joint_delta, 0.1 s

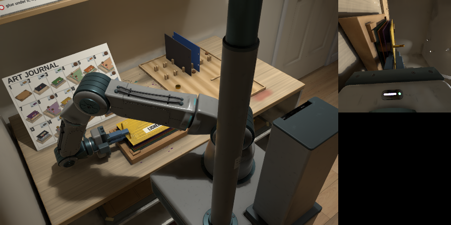R joints -48 71 -4 83 -37 108 -108, 421 175 70, -14 -99 -1, 0 -1 100, 7. Torso joints 555. Base. Camera -352 448 863, 64 -39 -66, -56 -83 -5

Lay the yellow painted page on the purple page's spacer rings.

R493505495484505508492502 B500500500
